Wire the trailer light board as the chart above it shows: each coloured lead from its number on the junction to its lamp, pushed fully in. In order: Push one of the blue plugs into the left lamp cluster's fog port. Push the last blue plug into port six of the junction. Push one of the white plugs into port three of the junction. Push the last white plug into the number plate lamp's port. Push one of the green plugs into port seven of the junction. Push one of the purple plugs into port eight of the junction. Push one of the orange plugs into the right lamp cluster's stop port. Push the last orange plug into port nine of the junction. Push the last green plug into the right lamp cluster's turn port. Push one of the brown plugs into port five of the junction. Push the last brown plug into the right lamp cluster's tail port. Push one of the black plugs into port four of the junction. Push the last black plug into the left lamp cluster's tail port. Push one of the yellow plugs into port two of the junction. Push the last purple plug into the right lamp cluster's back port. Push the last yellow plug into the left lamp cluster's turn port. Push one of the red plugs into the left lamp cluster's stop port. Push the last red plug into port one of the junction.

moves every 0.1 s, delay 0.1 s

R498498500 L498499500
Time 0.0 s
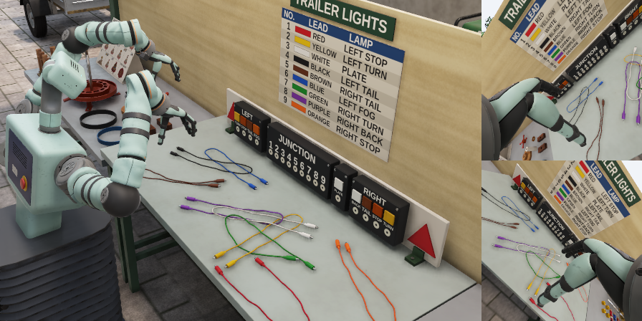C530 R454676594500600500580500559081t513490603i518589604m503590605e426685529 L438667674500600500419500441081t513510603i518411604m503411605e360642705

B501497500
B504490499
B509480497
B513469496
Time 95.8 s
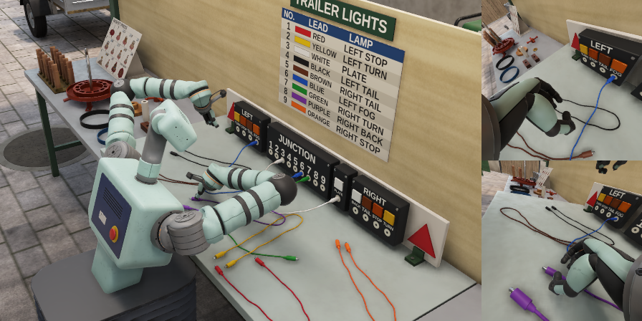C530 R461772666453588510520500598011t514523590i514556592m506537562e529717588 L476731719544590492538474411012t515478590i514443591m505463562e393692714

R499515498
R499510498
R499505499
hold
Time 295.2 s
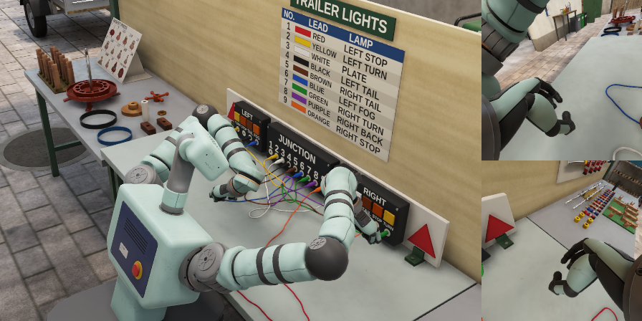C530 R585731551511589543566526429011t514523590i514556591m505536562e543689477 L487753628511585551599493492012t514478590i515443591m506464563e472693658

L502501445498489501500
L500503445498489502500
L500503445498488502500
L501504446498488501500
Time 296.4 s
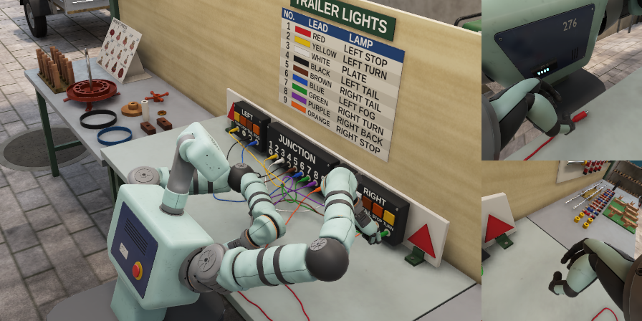C530 R585731551511589543566526429011t514523590i514556591m505536562e543688478 L487763564478587544589499546012t514478590i515443591m506464563e499729623

L498504502
L498500500
hold
hold
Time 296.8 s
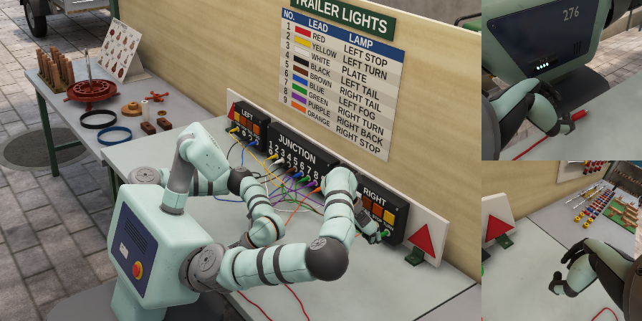C530 R585731551511589544566526429011t514523590i514556591m505536562e543688477 L486765565476587542587500550012t514478590i515443591m506464563e498732625

hold
L498501502
L496505503
L494510506500501500500
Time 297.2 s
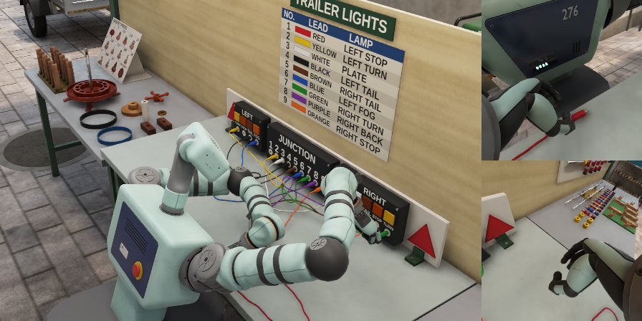C530 R585731551511589543566526429011t514523590i514556591m505536562e543688478 L486766566476587542587500550012t514478590i515443591m506464563e498732625

L493515508
L494519507500501500500
L496521505
L497518503
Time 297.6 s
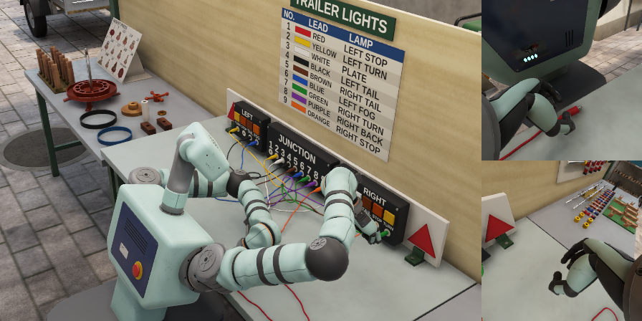C530 R585731551511589543566526429011t514523590i514556591m505536562e543688478 L484774569477587543588500548012t514478590i515443591m506464563e497737628

L498514501
L498509500
L499505500
L499502500
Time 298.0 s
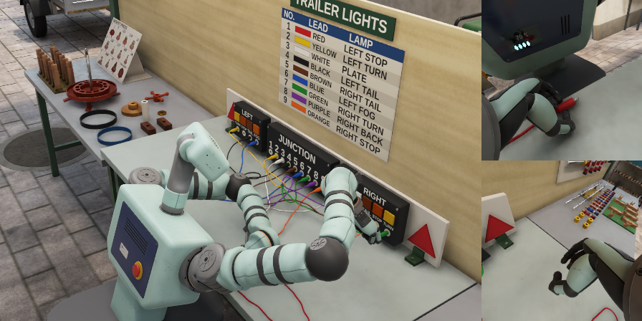C530 R585731551511589544566526429011t514523590i514556591m505536562e543688477 L484780569477587543588500548012t515478590i515444591m506464562e497740629

hold
Lt499499501
Li499500501
Lt499497501i500502501
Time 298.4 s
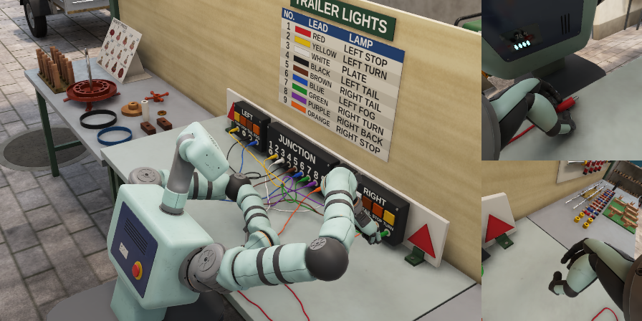C530 R585731551511589543566526429011t514523590i514556591m505536562e543688478 L484780569477587543588500548012t515478590i515444591m506464562e497740628

Lt499495500i500504501
hold
Li500504501
Li500504500
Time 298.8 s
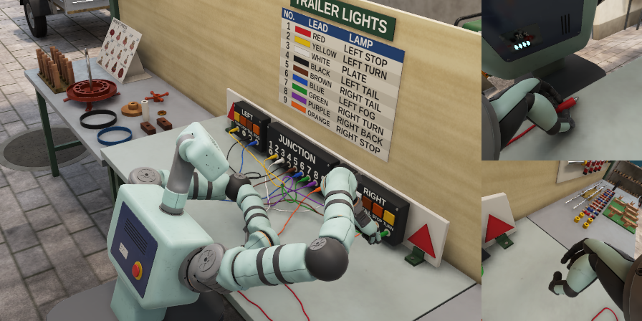C530 R585731551511589543566526429011t514523590i514556591m505536562e543688478 L483780569477587543588500548007t516475590i515446591m506464562e497740628

Lt499503500i500504500
Li500504500
Li500504501
Li500504501
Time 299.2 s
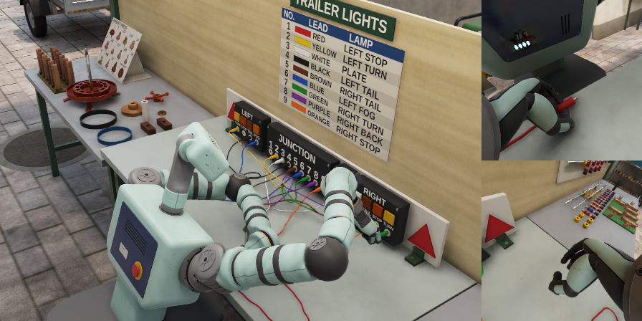C530 R585731551511589543566526429011t514523590i514556591m505536562e543688478 L483780569477587543588500548006t515475590i515450591m506464562e497740628

Li500504501
Lt499498500i500502499
Lt500490496i501507495m500500498
Lt501483493i503513491m500500497
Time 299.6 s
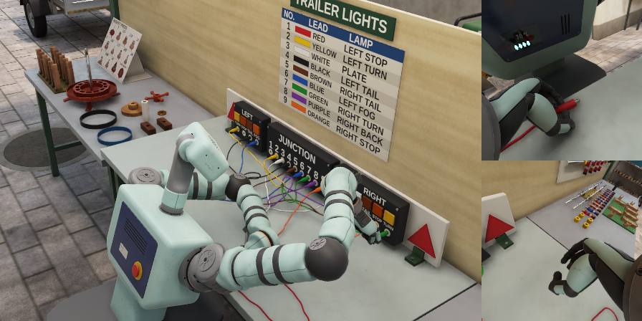C530 R585731551511589543566526429011t514523590i514556591m505536562e543688478 L483780569477587543588500548005t515476590i516453591m506464562e497740628

Lt501482491i503514490
Lt501483492i503515491m500500497
Lm500500497
hold
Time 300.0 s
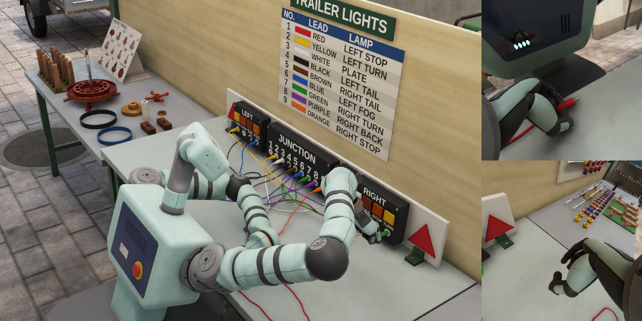C530 R585731551511589543566526429011t514523590i514556591m505536562e543688478 L484780569477587543588500548002t515473589i516454590m506464559e497740628

Lm500500497
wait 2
L499497498500502500500m500500498
L500491496500503500500
L503481496500506500500t502485493m500500498
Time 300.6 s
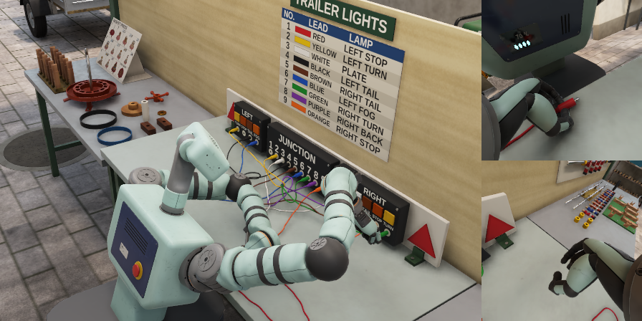C530 R585731551511589543566526429011t514523590i514556591m505536562e543688478 L484780568477587543588500547002t515473589i516454591m506463555e497740628

L505472499501509500500t502489495i502511494m500499498
L504468514501511500500t501494497i501507496e502470502
L502468531500511500500e496467518
L500472543501511500500t501492496i502509495e491464528
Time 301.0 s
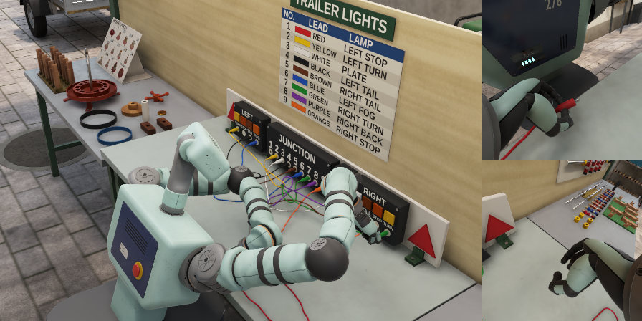C530 R585731551511589544566526429011t514523590i514556591m505536562e543689478 L486771568482587546593499538002t515473590i516453591m506463553e498730625

L499477549501510500500t501490496i502511494
L498479550501509500500t501488494i502512492
L498479550501510500500t502487494i502514491
L498481551502510500500t503485492i502515489
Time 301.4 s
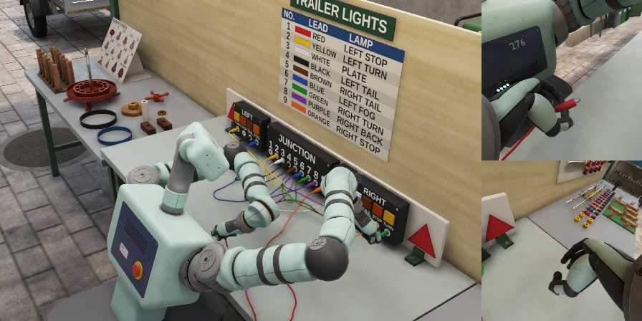C530 R585731551511589543566526429011t514523590i514556591m505536562e543688478 L487759590490587548598499521003t515473590i517453591m506462553e493714640

L498482551502509500500t503483491i503516488
L497485552501510500500i504516489
L497489553501510500500
L498492554502510499500
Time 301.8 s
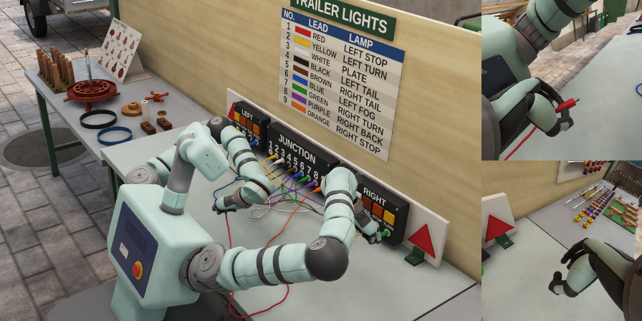C530 R585731551511589544566526429011t514523590i514556591m505536562e543689477 L487752613498587550600499507002t515473589i516454591m506462553e480697652

L498495555502510499500
L498496555501510500500
L498497554501510500500
L498498554502511499500
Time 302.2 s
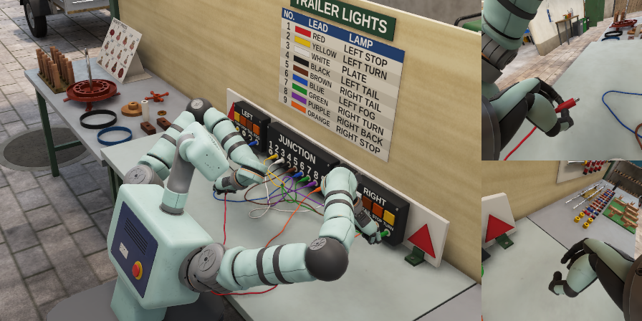C530 R585731551511589544566526429011t514523590i514556591m505536562e543689477 L488749637506586550600498492002t515473590i516454591m506462553e463686660

L498498555502511499500
L498498555501510499500
L498499555501510499500
L498499555502510499500
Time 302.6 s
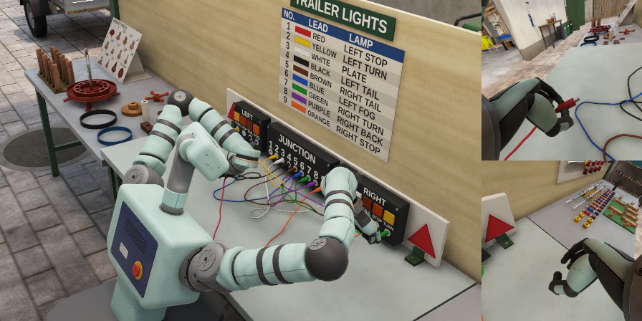C530 R585731551511589544566526429011t514523590i514556591m505536562e543689477 L488749661514586549597497477002t515473590i516454591m506462553e448681665

L498499555502510499500
L498500555502511500500
L498500555502511499500e476513512
L498500554501510499500e476519515
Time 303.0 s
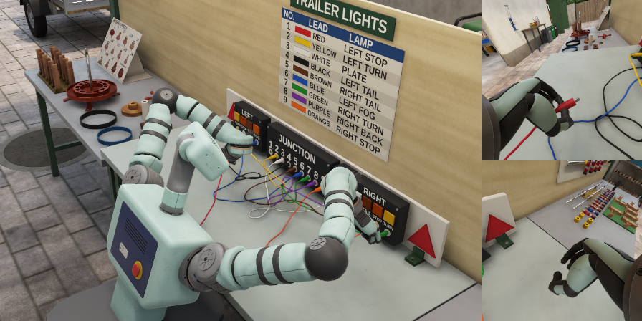C530 R585731551511589543566526429011t514523590i514556591m505536562e543689477 L488749685522585547592497462002t515473590i516454591m506462553e436683670

L498501555501510499500e479519513
L498502555502510499500e483517510
L498503554502510499500e487517509
L498504554502510499500e490515507
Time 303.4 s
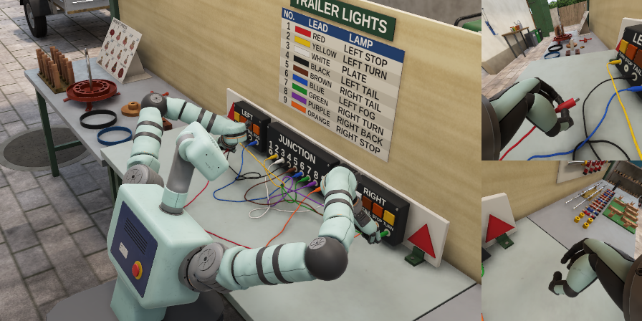C530 R585731552511589543566526429011t514523590i514556591m505536562e543689477 L488750706529585544587496450002t515473590i516454591m506462553e426690675

L497506554501510499500
L498508554501510499500
L498507554502511499500
L498508553501510498500
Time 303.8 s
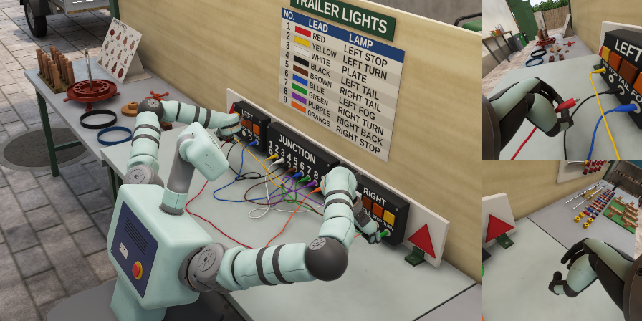C530 R585731552511589543566526429011t514523590i514556591m505536562e543689477 L489753733537585539577496436002t515473590i516454591m506462553e422697678

L498509551501510498500
L500510546502510499500
L503512538502509499500
L505516528501509499500
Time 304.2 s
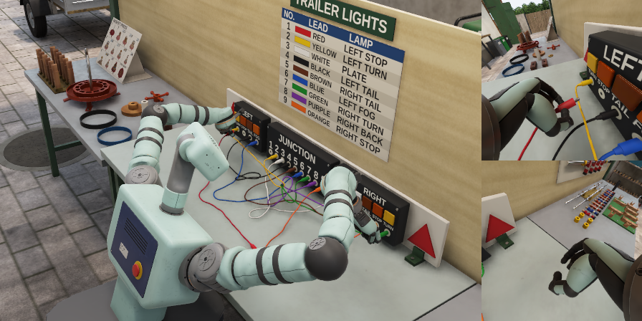C530 R585731552511589543566526429011t514523590i514556591m505536562e543689477 L489758755543584533566495425002t515473590i516454591m506462553e426703681

L507518518501508499500
L509517511501507499500
L509514508501505499500
L508508505501503499500i504516490
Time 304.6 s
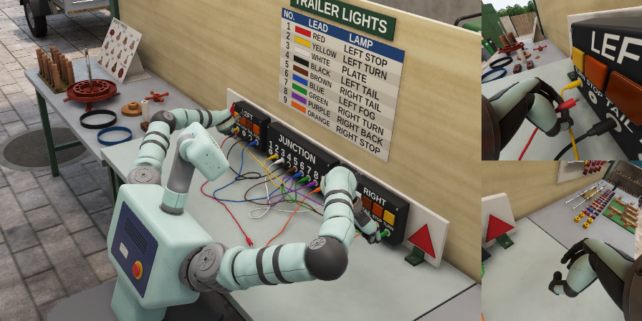C530 R585731552511589543566526429011t514523590i514556591m505536562e543689477 L492765764547584528558495419002t515473590i516454591m506462553e432710682

L507503504501502499500t501486493i503514492
L505501503t501488494i503512493
L503501502t501486493i503514491
Lt502484492i504516490
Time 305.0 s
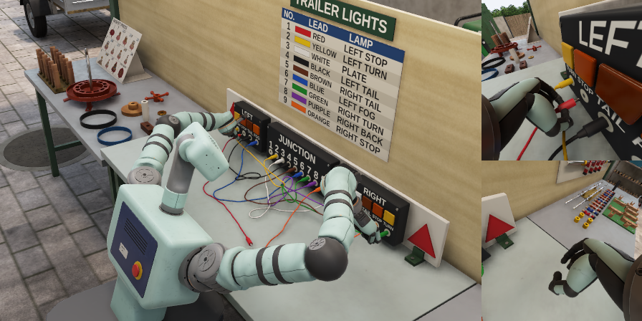C530 R585731551511589543566526429011t514523590i514556591m505536562e543689477 L496768766549583527554495416002t515473590i516454591m506462553e436713683

Lt502482491i504517489
Lt502481490i504518488
hold
hold
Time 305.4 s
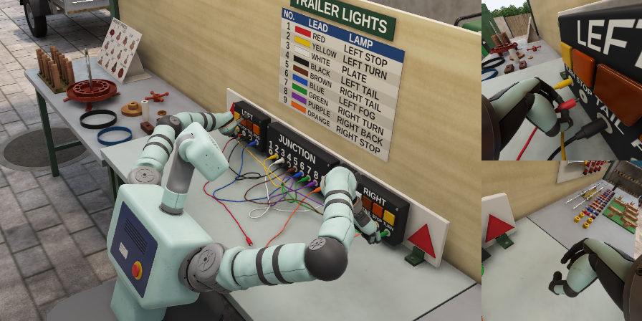C530 R585731551511589543566526429011t514523590i514556591m505536562e543689477 L496768767550583527554495416002t515473590i516454591m506462553e436714683

hold
L501499500
hold
L502499501
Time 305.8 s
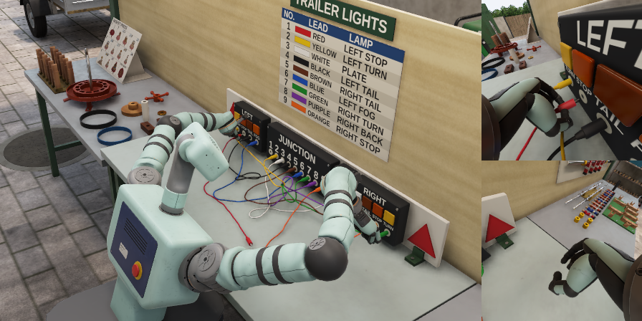C530 R585731551511589543566526429011t514523590i514556591m505536562e543689477 L497768767550583527554495416002t514473590i516454592m506462553e437714683

L504498503
L505499503
L505499502
L504499501
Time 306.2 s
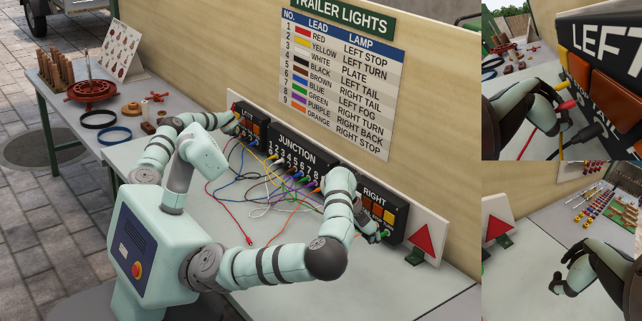C530 R585731551511589543566526429011t514523590i514556591m505536562e543689477 L498768768549583527555495416002t514473590i516454592m506462553e439715682

L504498500
L504498500
hold
L503499499
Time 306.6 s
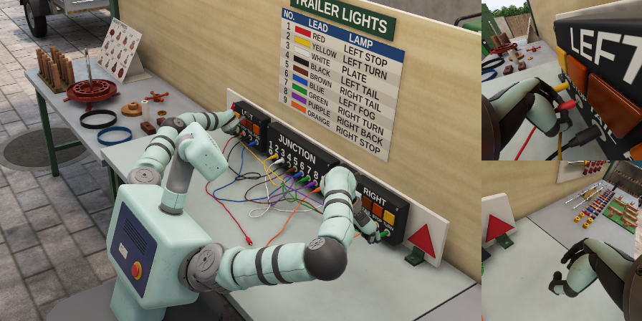C530 R584731552511589543566526429011t514523590i514556591m505536562e543689478 L498767769549583527555495417002t513473590i516454592m506462553e440715682

hold
hold
hold
hold
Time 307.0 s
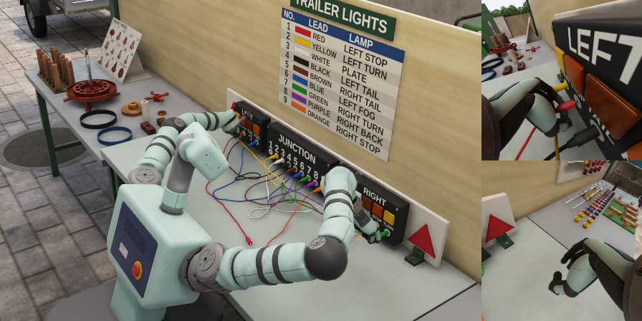C530 R585731552511589543566526429011t514523590i514556591m505536562e543689477 L499767769550583527554495416002t513473590i516454592m506462552e440715682

hold
L502498498
L503497498
L504496498
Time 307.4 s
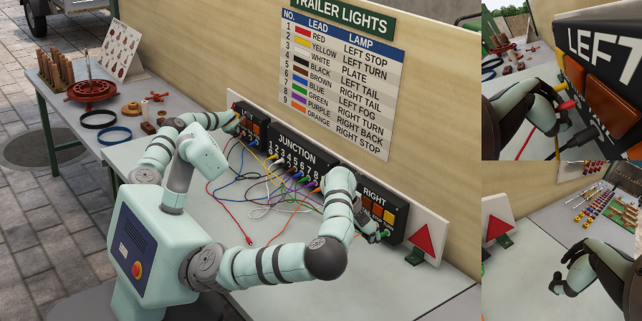C530 R585731552511589543566526429011t514523590i514556591m505536562e543689477 L499767769550583527554495416002t513473590i516454592m506462552e440715682

L505496499
L506497500
L507498500
L509498500
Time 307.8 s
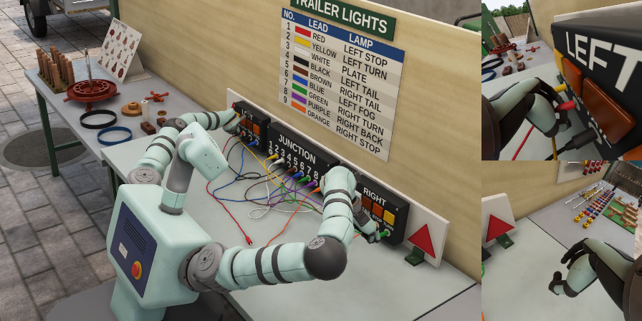C530 R584731552511589543566526429011t514523590i514556591m505536562e543689478 L499767769550583527555495416002t512473590i516454592m506462552e442716682

L509499501
L509499501
L509499500
L507499498
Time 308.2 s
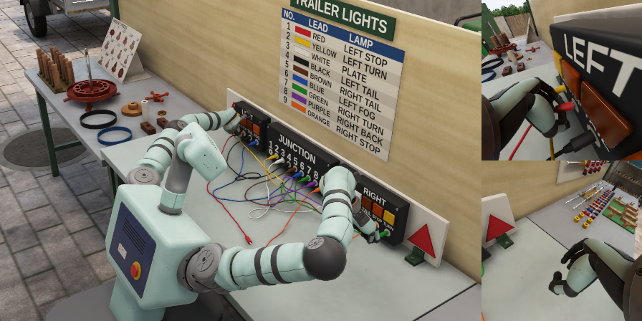C530 R584731551511589543566526429011t514523590i514556591m505536562e544689478 L500766770550582527555495417002t509472589i516454591m506462552e444718682

L504499496
L503499496
L503498496
hold
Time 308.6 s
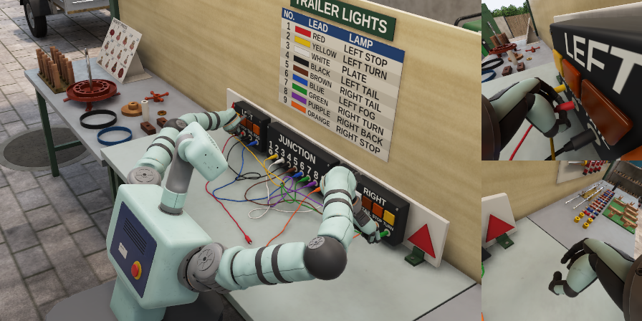C530 R585731552511589543566526429011t514523590i514556591m505536562e544689478 L500766770550582527555495416002t511472589i516454591m506462552e443716682

hold
hold
L505498497
L506498497
L508498498
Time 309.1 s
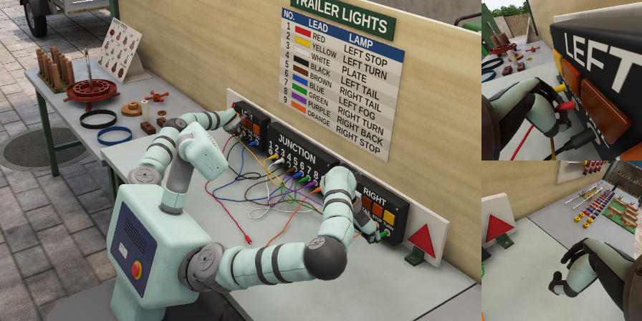C530 R584731552511589543566526429011t514523590i514556591m505536562e543689478 L500766769550583527555495417002t512473590i516454592m506462552e442716682

L509498499
L509498499
L509498500
L510499500
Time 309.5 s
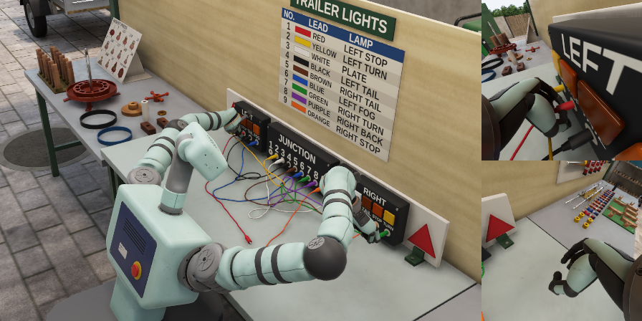C530 R584731552511589543566526429011t514523590i514556591m505536562e543689478 L500766770549583527555495417002t511473590i516454592m506462552e444717682

L510499500
hold
L506498498
L503498496
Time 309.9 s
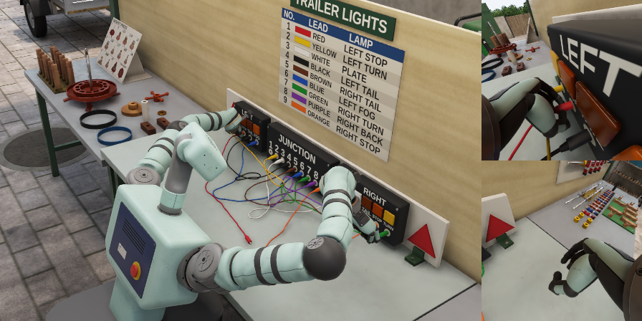C530 R584731551511589543566526429011t514523590i514556591m505536562e544689478 L501766770549582528555495417002t510472589i516454592m506462552e446718681

L502498496
L502498495
hold
hold
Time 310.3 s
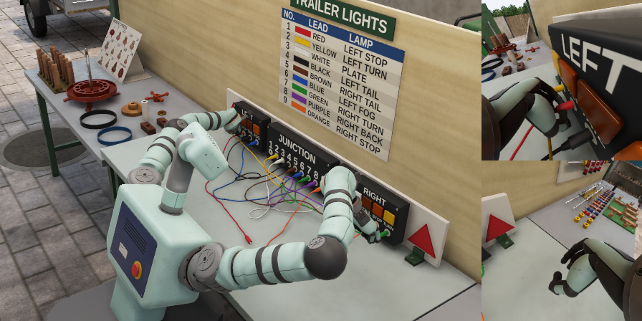C530 R585731552511589543566526429011t514523590i514556591m505536562e544689478 L500766770550582527555495417002t511472589i515453592m506462552e443716682

hold
L500498498500500500500
hold
hold
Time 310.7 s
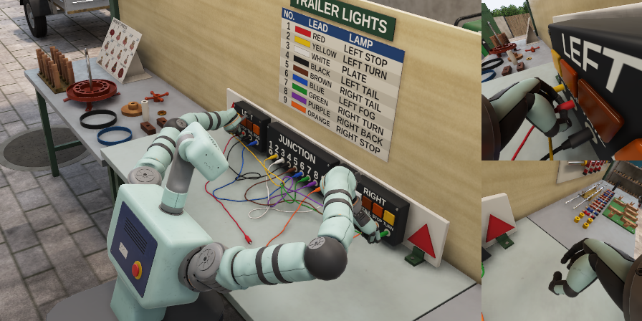C530 R585731552511589543566526429011t514523590i514556591m505536562e543689477 L500766769550582527555494417002t513473590i515454592m506462552e442716682

hold
L499498498
hold
hold
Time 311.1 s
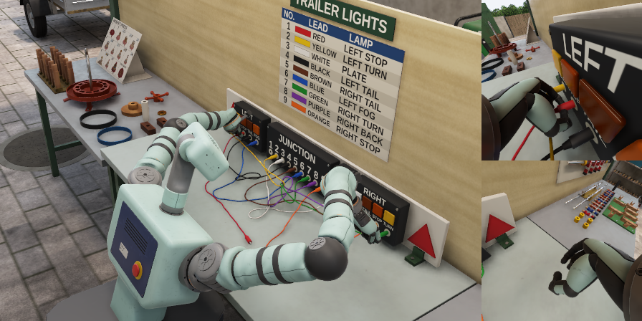C530 R585731552511589543566526429011t514523590i514556591m505536562e543689477 L500766769550583527555495417002t513473590i516454592m506462552e442716682

hold
Lt503482490
Lt501491496i502510495
Lt500501500i500501500
Li500499500
Lt500501499i500499499
Lt500502499i500498499
Lt500503499i500497499
Lt501505500i499493499m500501504
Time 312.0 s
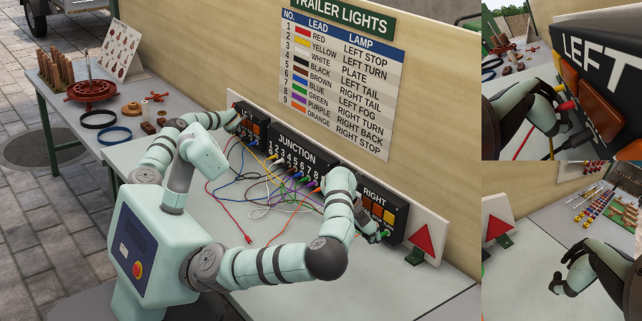C530 R585731552511589543566526429011t514523590i514556591m505536562e543689477 L500766769549583527555495417006t513475590i515451592m506462552e442716682

Lt501503501i499494500m500502506
Lt501499501i499497500m500502506
Lt501497500i500498500m500500505
L500497498t501497500i500499500m500499504
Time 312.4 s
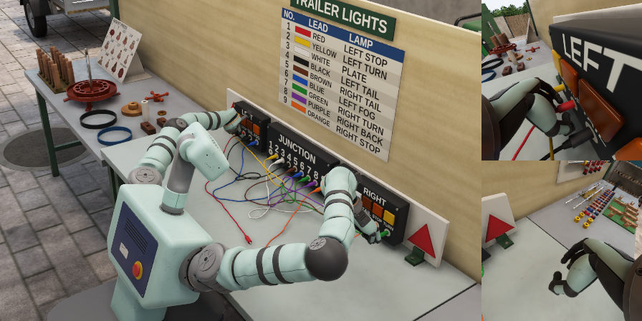C530 R585731552511589543566526429011t514523590i514556591m505536562e543689477 L500766769549583527555495417010t514478591i515446591m506465558e442716682

L502494498
L501488497500501500500
L497480495m500500501
L487473490i500501500
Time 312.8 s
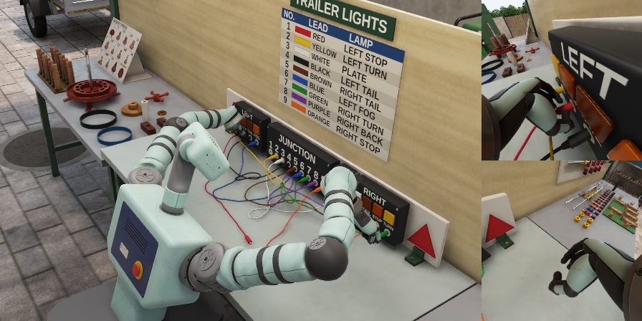C530 R585731552511589543566526429011t514523590i514556591m505536562e543689477 L501763769550583527554495416009t514476590i515445591m506463561e442715682

L474468484
L469471480
L470479480
L478487485
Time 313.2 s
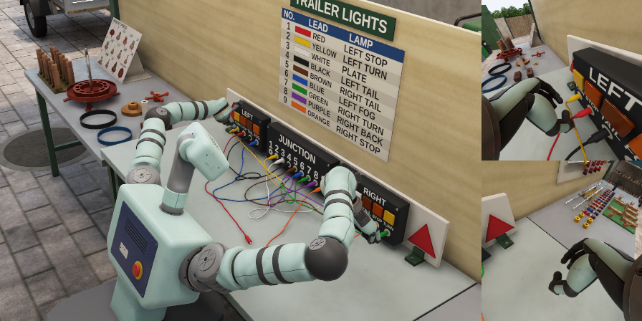C530 R585731551511589543566526429011t514523590i514556591m505536562e543689477 L490751762550582527554495416008t514476590i515446591m506464562e427705681

L486492490
L492495494
hold
hold
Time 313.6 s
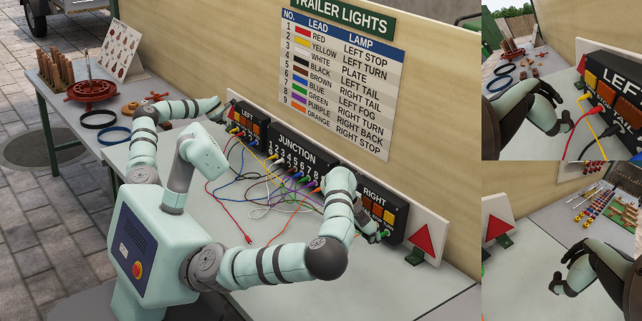C530 R585731552511589543566526429011t514523590i514556591m505536562e543689477 L485749759550583527554495416008t514476590i515446591m506464562e417703680

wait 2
L500498498
hold
L500497498
hold
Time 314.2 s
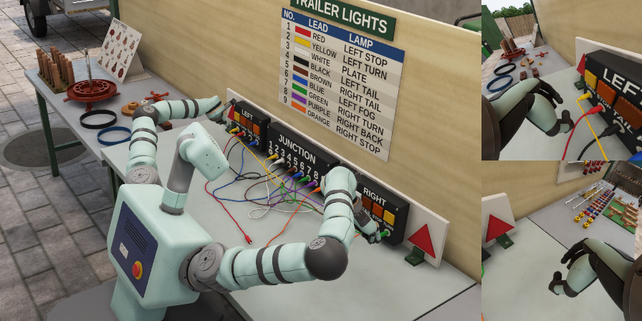C530 R585731552511589543566526429011t514523590i514556591m505536562e543689477 L485749759550583527554495416008t514476590i515446591m506464562e417703680

L500498498
hold
B500501500
B500508500
B500519500
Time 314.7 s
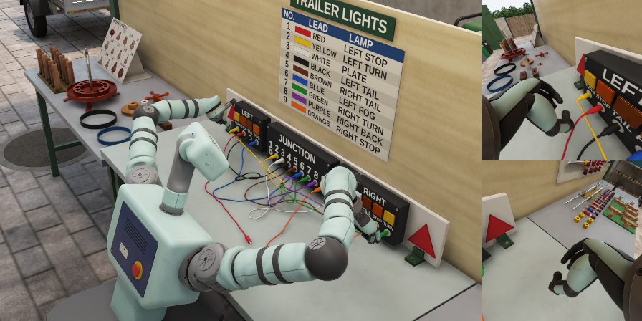C530 R585731552511589543566526429011t514523590i514556591m505536562e543689478 L485749758550583527554495416008t514476590i515446591m506464562e417703680

B500531499
L495502504499500500500 B500543499
B500552500
B500558500
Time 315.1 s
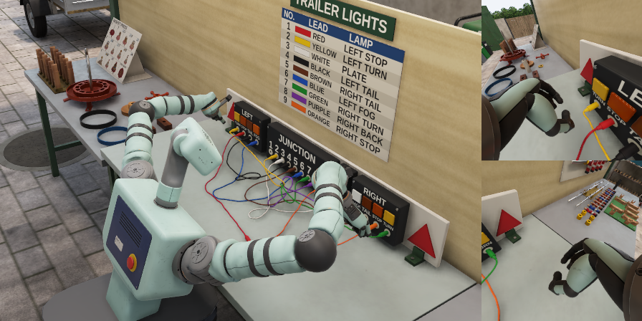C530 R578731562511589544566527429011t514523590i514556591m505536562e536689489 L479748769549583527554495416008t514476590i515446591m506464562e410703691

B499561500
B499562500
B500560500
B500555500
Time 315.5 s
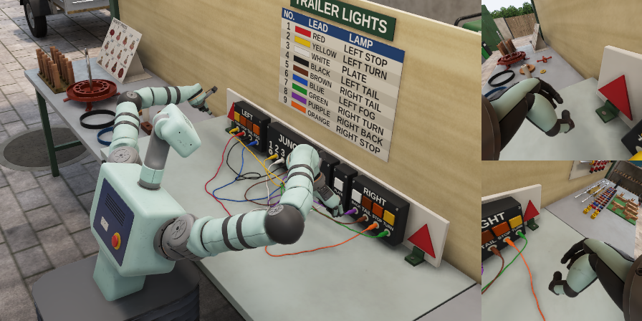C530 R563731585511589543566526429011t514523590i514556591m505536562e522689511 L464749792549583526554495416008t514476590i515446591m506464562e396703714

L501498498 B500548500
B500538500
B500526500
B500514500
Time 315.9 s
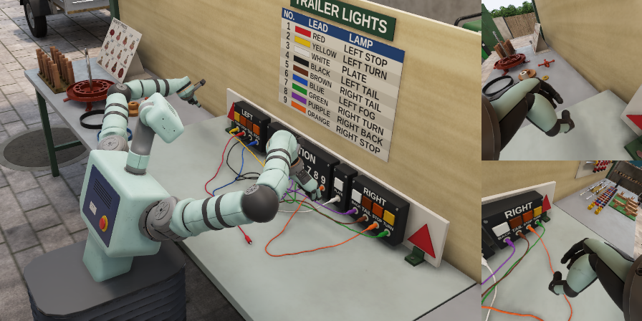C530 R551731604511590543566526429011t514523590i514556591m505536562e510689528 L452749811549583526554494416008t514476590i515446591m506464562e384703732

hold
hold
L500498498
hold
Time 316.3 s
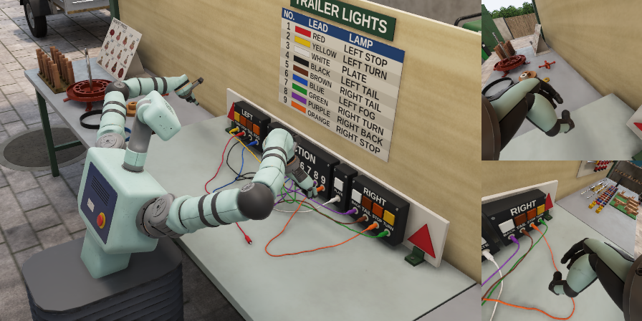C530 R550731605511589543566526429011t514523590i514556591m505536562e508689531 L451748812549583526554495416008t514476590i515446591m506464562e383703735

hold
hold
hold
hold
